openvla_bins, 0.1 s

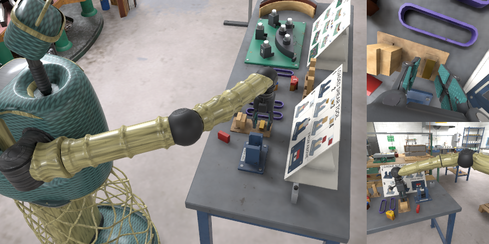R 335 4 1649, 6 76 64, 95 15 -27, 46. Camera 1230, -8 -71 -70

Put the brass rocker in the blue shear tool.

128 128 128 128 128 128 13
